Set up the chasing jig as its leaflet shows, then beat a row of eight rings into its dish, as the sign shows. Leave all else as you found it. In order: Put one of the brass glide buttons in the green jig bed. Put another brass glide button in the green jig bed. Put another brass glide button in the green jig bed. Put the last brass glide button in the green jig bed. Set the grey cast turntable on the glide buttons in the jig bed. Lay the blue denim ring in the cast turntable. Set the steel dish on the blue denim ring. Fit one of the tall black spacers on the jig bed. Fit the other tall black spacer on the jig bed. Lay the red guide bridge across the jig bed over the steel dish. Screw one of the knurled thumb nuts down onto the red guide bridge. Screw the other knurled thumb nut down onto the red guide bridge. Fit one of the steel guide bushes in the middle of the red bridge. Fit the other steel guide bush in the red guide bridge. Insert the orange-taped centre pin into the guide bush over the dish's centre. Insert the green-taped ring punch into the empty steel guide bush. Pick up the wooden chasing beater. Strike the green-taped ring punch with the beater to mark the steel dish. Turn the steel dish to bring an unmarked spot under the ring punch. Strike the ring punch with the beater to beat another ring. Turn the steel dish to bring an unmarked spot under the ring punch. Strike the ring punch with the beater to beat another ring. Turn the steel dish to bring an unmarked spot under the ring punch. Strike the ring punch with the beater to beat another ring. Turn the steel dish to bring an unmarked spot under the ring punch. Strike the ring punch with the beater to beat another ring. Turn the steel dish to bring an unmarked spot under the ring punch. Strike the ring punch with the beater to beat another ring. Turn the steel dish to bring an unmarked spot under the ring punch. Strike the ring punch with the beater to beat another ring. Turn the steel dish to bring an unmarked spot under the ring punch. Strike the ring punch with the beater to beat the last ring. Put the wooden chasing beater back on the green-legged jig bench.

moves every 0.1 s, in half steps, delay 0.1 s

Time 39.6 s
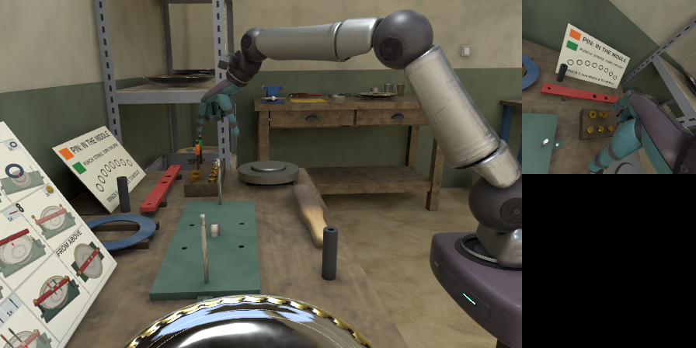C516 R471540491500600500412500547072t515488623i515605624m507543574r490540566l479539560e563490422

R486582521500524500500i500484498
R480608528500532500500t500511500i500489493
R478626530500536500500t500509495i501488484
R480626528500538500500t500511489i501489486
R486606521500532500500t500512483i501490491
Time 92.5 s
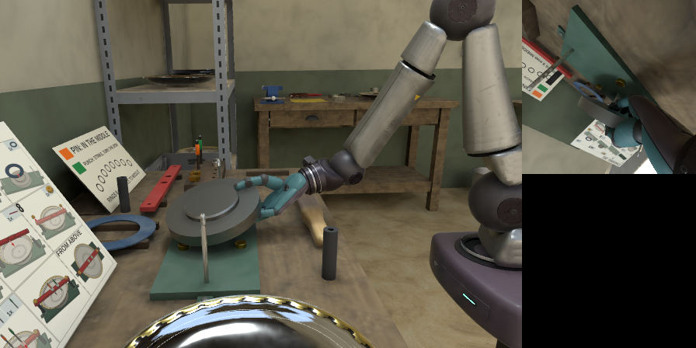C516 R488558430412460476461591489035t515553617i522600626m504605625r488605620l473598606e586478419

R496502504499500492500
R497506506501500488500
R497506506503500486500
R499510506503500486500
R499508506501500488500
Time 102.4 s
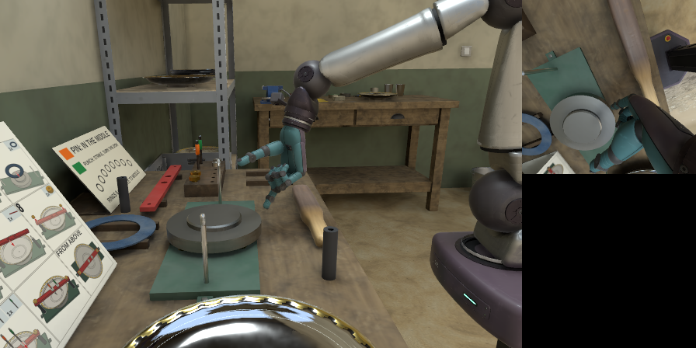C516 R497557429425549457543587525070t515489623i516604624m506543575r490540566l479539560e602474412

R498470500502494500500t500515501i499489500
R492470503506490501500t500511500i500494499
R478472504510482503500t500511499i500492499
R466472505514474505500t500505500i500489500
R450474506521462508500t500504500i500489500
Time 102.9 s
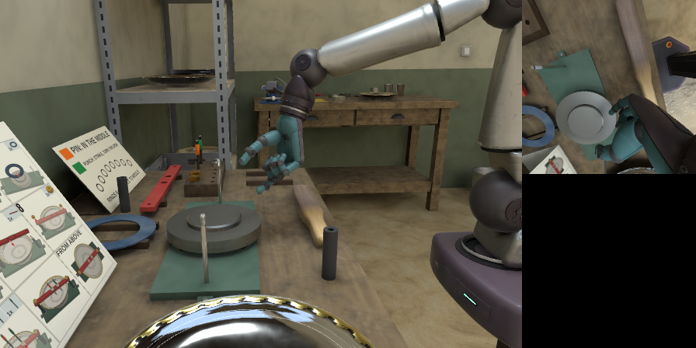C516 R495551429428551453540586532038t515512624i515586625m506543575r490540566l479539560e602474412

R438476507527450512500t500503500i500495500
R428480508533438513500i500497500
R424484508537430515500t500503500
R422490507542424517500t501503500i501494500m500500499
R422494507544420518500t500499500i500499500m500500499
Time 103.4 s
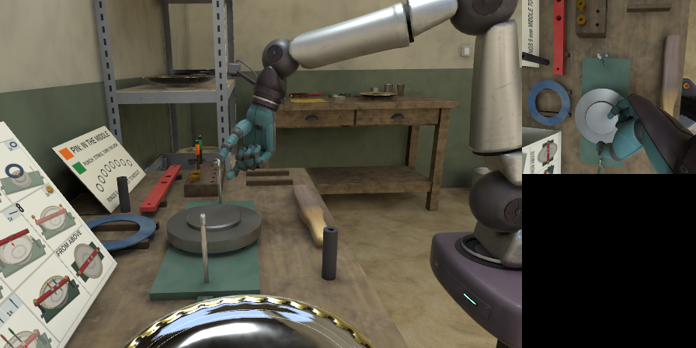C516 R481547430446558438513578562030t515516624i515577626m506543574r490540566l479539560e591477414

R420498505544420518500t501500500i500501500m500501500
R420500505542422519500t500499500m500500501
R422506503542424517500t500501500
R424510502540426517500
R426516502540428517500
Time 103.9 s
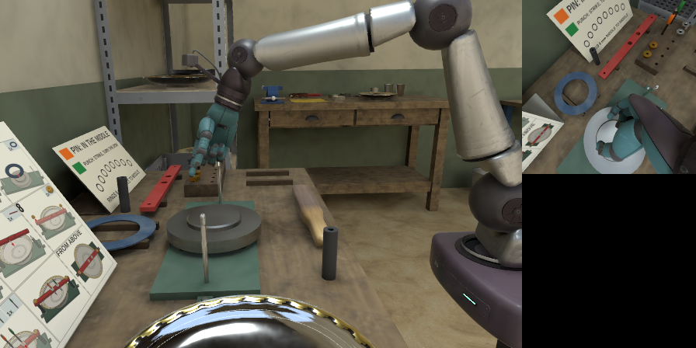C516 R465548431477573436462553576029t515516624i515577626m506543575r490540566l479539560e576482418

R426520502538430517500
R430526500540428517500
R434532498542424517500
R440540497544422518500
R446546497544420518500
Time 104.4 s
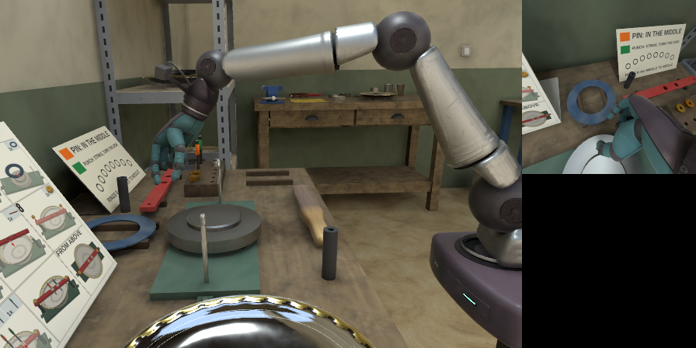C516 R450554431498589454420526554029t515516624i515577626m506543575r490540566l479539560e562491423

R453552496542420519500
R459558495542422519500
R472560496538430517500
R482558496533438515500
R490550497527448512500
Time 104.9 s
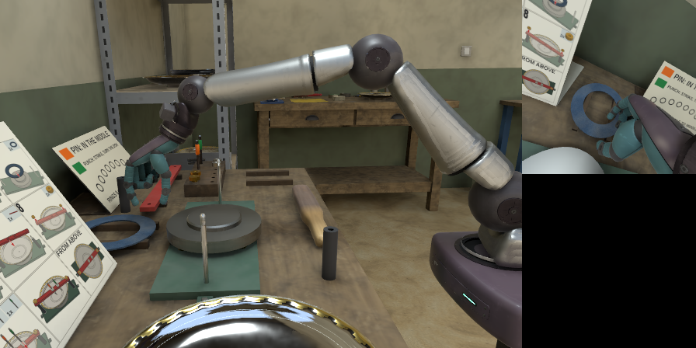C516 R441567432504599485400505506029t515516624i515577626m506543575r490540566l479539560e553499429

R496542498523460508500
R498532498517470507500
R502522498510480505500
R502514500
R502506500502496502500
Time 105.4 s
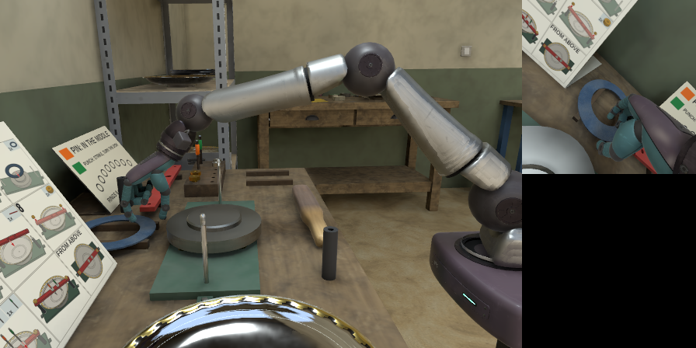C516 R439575432501600499402501480029t515516624i515577626m506543575r490540566l479539560e551502432

hold
R502498500
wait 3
R502512500t500505500i500495500
R502526500
R502534500t500505500i500494500
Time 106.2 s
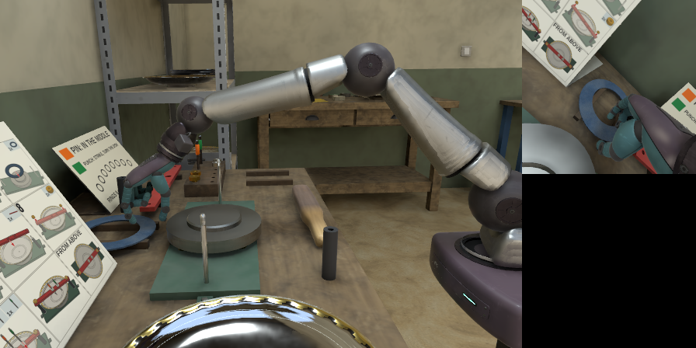C516 R439576432500600500402500479027t515517624i515576626m506543575r490540566l479539560e551503433

R502530500t500504500i500494500
Rt500504500i500494500
Rt500504500i500494500
Rt500504500i500494500
R502500500t500501499i500497499
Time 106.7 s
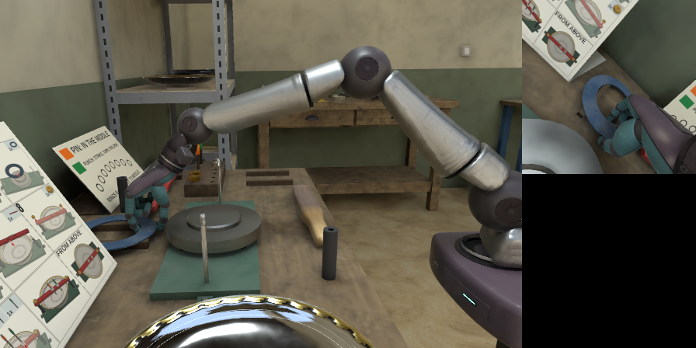C516 R439581432500600500402500479017t515524625i515568626m506543575r490540566l479539560e550504433

Rt500506499i501494498m500500498r500500499l500500499
R502496500t500510498i501490497m500500497r500500497l501500497
R502476500500500498500t501512497i502489497m500500497
R504452500t501512497i501489497m500500497r500500497l501501497
R516422499501500494500m500500497r500500497l501500497
R538404497503500492500i501489497m500500497l500500498
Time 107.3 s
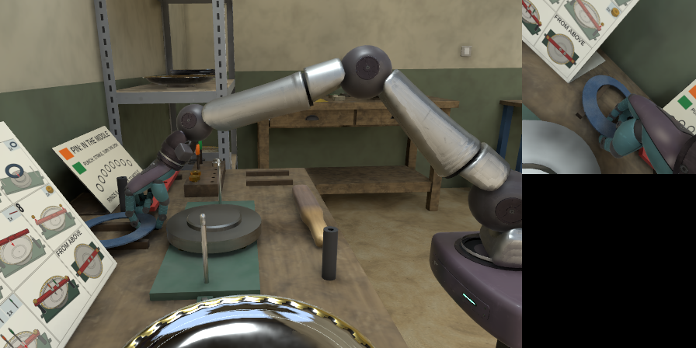C516 R439579432501600500402501479012t515527624i516565625m506544571r490540563l479539557e550503433

R574414494503498492500m500500497r500500497l500500498
R608440491501500492500
R632466491501500490500t501509498m500500497r500501497l500501498
R640480488501500490500
R643488488501500490500m500500497l500501498
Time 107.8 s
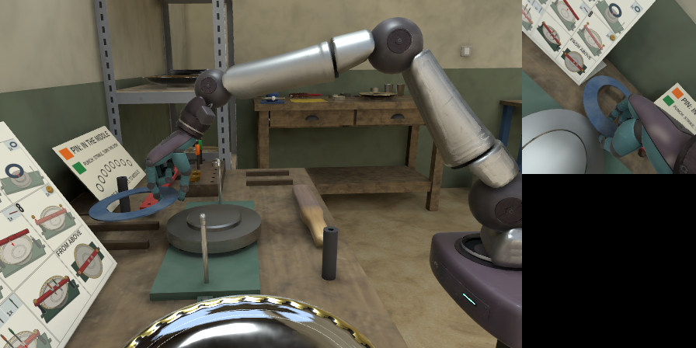C516 R456563430507600502402507479012t515527624i515564625m507544567r491540559l479540553e564490429

R641490488501500490500r499501499
R638490488501500490500
R626494489501500490500m500501498r499501499l500501499
R594510492
R560524495
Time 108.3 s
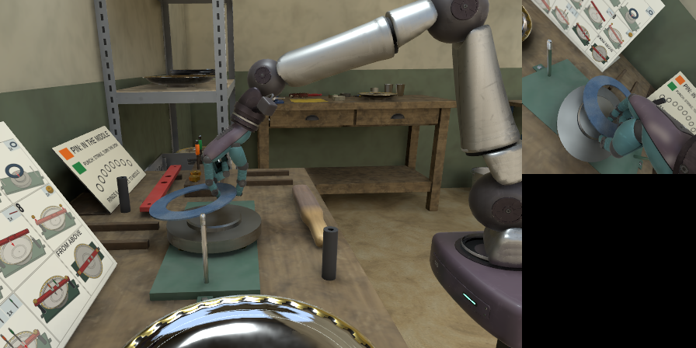C516 R485561428513599503403514479012t516527624i515564625m507544564r490541557l478541551e587478423

R528524498t500510498r500502499
hold
hold
hold
R500506500
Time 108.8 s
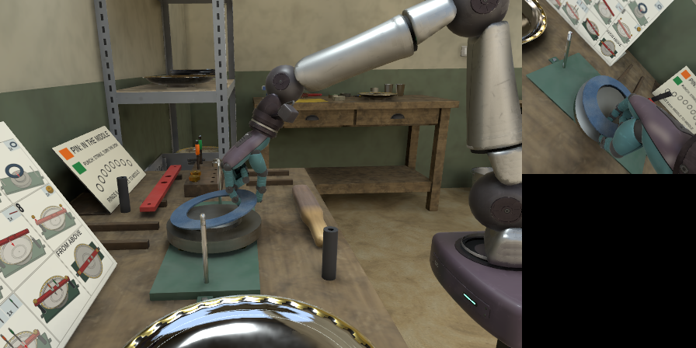C516 R493565427515599503403515479013t515527624i515564625m507545562r490543556l478542551e592477422

R500514500500500504500
R500518500
R502516500
R502510500
hold
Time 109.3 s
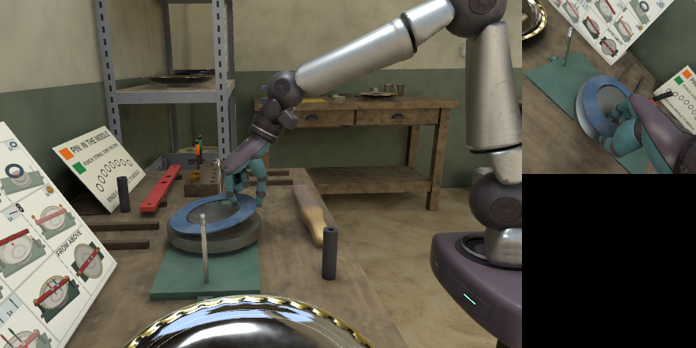C516 R493567427514599503403514479013t515527624i515564625m507545562r490543556l478542551e591477422

hold
hold
Rt501505499i501495499
R502498502t500501500i500499500
Rt500498500i500502500
R500496500t500497500i500504500
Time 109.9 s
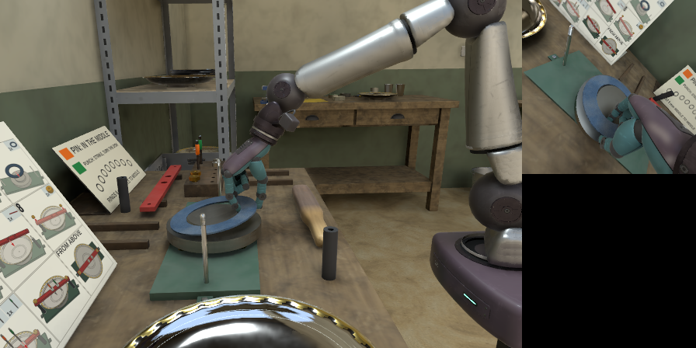C516 R493568427514599503403514479014t515526624i515565625m507545562r490543556l478542551e591477422

R500484500t500494500i500509500m500499503r500499502l500499501
R502470500t500494500i500511500m500499507r500496504l501497503
R502462502t500496500i500507500m500498507r500499505l501498505
R502462502t500499500i500502500m500500506r500499503
R502474502i500499500m500500505r500501504l500500502
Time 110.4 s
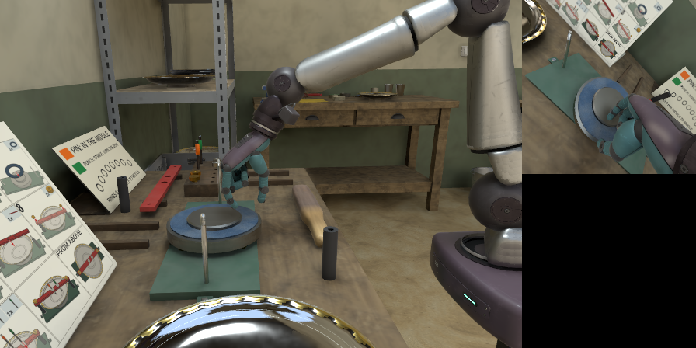C516 R493564427514599503403514479025t515519624i515575625m507543568r490541560l479539554e593477421

Rr500501503l500500503
Rr500501503
Rm500500501r500500502l500500503
hold
Rr500499501
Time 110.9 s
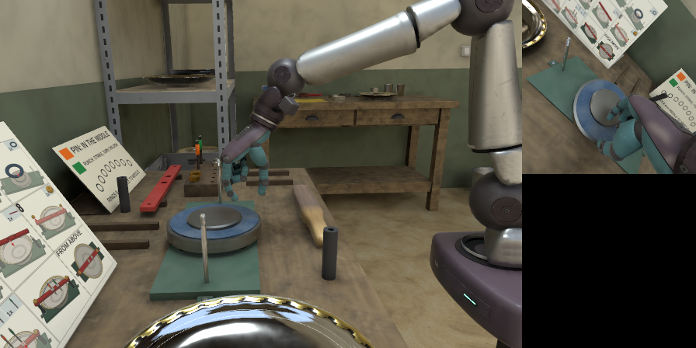C516 R493561427514599503403514479025t515519624i515575625m507543574r490542565l478539559e594476421

Rt500499500i500501500m500500501
Rt500493502i501509502m499501512r500500503l501500501
Rt500482502i503520502m498514534r499500524l502497515
Rt501476500i505523500m498544547r497526551l499509538
Rt500477497i505520497m498557536r495556551l493540546
Rt500486497i503512497m500541516r498563528l491561528
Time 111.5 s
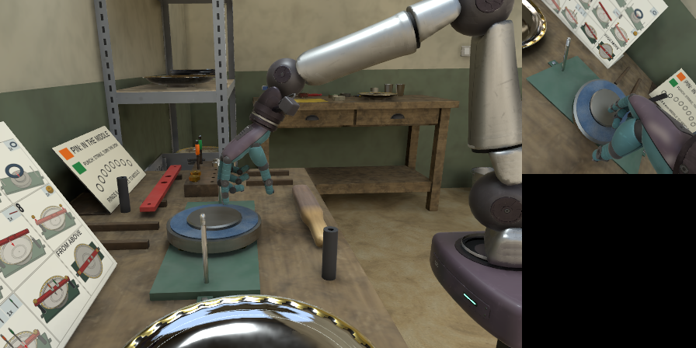C516 R493561427514599503403514479071t515498626i519597626m504570619r488551607l479541589e594476421

R502498500m500521501r501534507l495550506
Rm500511499r502515498l498528493
Rm500507499r500507498l501511495
R502498498t500506501i500490501m500492500r500497498l501492503
R503496490498504500500t500511501i500484501m500488500r500489499l501490504
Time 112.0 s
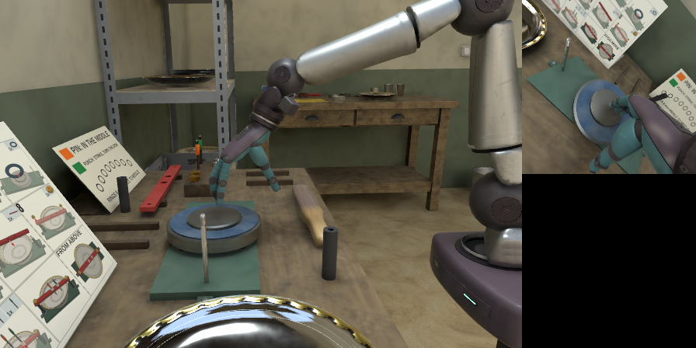C516 R493561427514599503403514479096t515488623i521605624m504605625r488605622l472602604e594476421

R506494479496512498500t500515501i500486501m500488500r500488500l500489504
R509492465494522495500t500513500i500488500m500488500r500487500l500488501
R512492453491532493500t500512500i500488500m500488500r500487500
R515490441489544489500t500513500i500489500m500488500r500488500l500494499
R516488430485554487500t500512500i500488500m500488500r500488500l499493499
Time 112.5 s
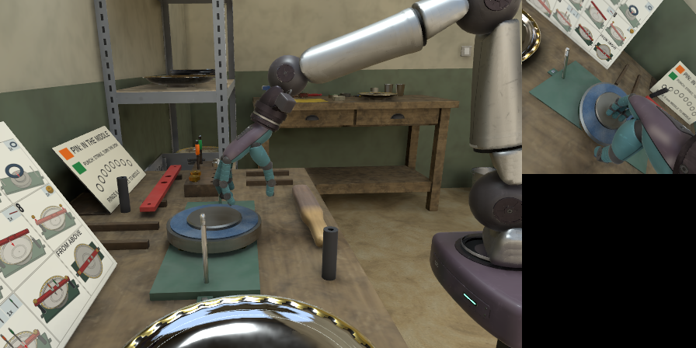C516 R494560420517599497402516492059t515508624i521581625m504584625r488584621l473579610e595476419

R518488424483564483500t500511500i500488500m500488500r500488500l499491500
R520490424480572482500t500510500i500489500m500488500r500488500l500491500
R520492422480576482500t500510500i500494500m500495500r500495500
R520494422480578482500t500503500i500497500m500495500r500496500
R522496422480574482500t500504500
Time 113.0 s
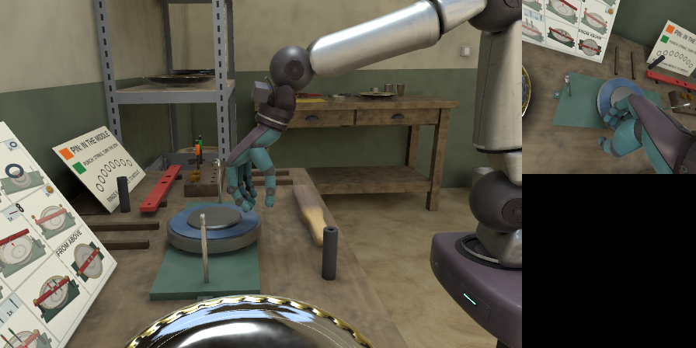C516 R498558403522594474412530537027t515525625i521566626m504568625r488568621l473568610e597475414

R522498422481572484500i500498500m500499500r500498500
R522500422481570484500t501507498i500496499m500498499
R521504420481570484500t500503500i500499500m500499500
R521508420480572482500t500500501i500501500
R524514422478574482500t499498501
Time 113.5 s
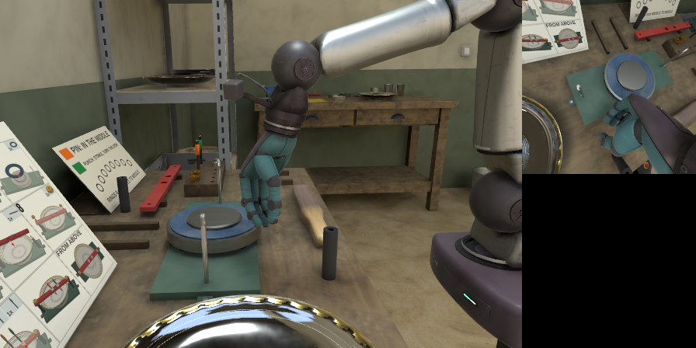C516 R502558385513586451446547570020t515530624i521564625m504565625r488566621l473568610e596475411

R524520424478576482500t500499500
R524528428478576482500
R523538434480572482500
R519546444483566483500
R515550459485556487500
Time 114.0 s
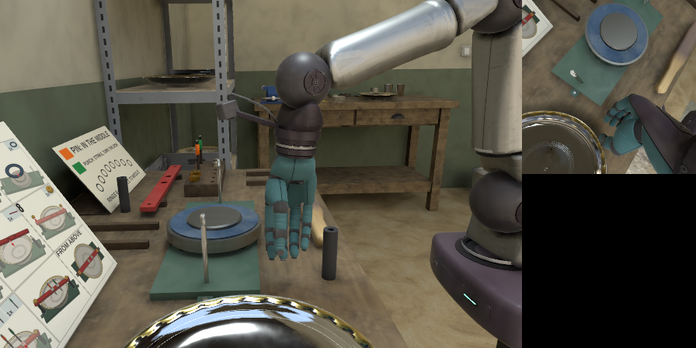C516 R506564368492577437496563578022t515529624i521565625m504565625r488566621l473568610e592476408

R512546473487544489500
R507538487491532493500
R506526496494520495500
R502514500
hold
